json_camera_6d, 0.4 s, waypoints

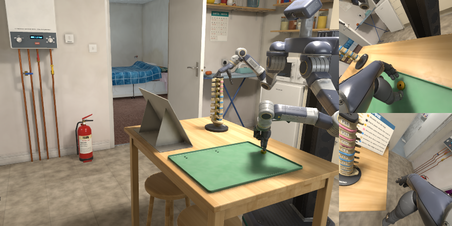R 377 -210 1946, -1 97 25, -100 0 -5, 96, tips 15 -12 123, 21 106 124, 4 106 125, -13 107 122, -28 104 102. L 468 164 1377, -1 97 24, -26 23 -94, 38, tips 15 -20 125, 24 -73 125, 6 -73 126, -10 -40 66, -21 -39 59. Base. Camera 1275, 1 -97 -25
{"right": {"position": [0.377, -0.210, 1.946], "rotation": [0.046, 0.245, -0.968, -0.999, 0.001, -0.047], "gripper": 0.096, "thumb": [0.015, -0.012, 0.123], "index": [0.021, 0.106, 0.124], "middle": [0.004, 0.106, 0.125], "ring": [-0.013, 0.107, 0.122], "little": [-0.028, 0.104, 0.102]}, "left": {"position": [0.468, 0.164, 1.377], "rotation": [0.965, 0.072, -0.252, -0.262, 0.234, -0.936], "gripper": 0.038, "thumb": [0.015, -0.020, 0.125], "index": [0.024, -0.073, 0.125], "middle": [0.006, -0.073, 0.126], "ring": [-0.010, -0.040, 0.066], "little": [-0.021, -0.039, 0.059]}, "base": [0.000, 0.000, 0.000]}

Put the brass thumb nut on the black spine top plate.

{"right": {"position": [0.377, -0.210, 1.946], "rotation": [0.046, 0.245, -0.968, -0.999, 0.001, -0.048], "gripper": 0.096, "thumb": [0.015, -0.012, 0.123], "index": [0.021, 0.106, 0.124], "middle": [0.004, 0.106, 0.125], "ring": [-0.013, 0.107, 0.122], "little": [-0.028, 0.104, 0.102]}, "left": {"position": [0.468, 0.185, 1.382], "rotation": [0.962, 0.081, -0.259, -0.271, 0.232, -0.934], "gripper": 0.038, "thumb": [0.015, -0.020, 0.125], "index": [0.024, -0.072, 0.125], "middle": [0.006, -0.073, 0.126], "ring": [-0.010, -0.040, 0.065], "little": [-0.022, -0.039, 0.059]}, "base": [0.000, 0.000, 0.000]}
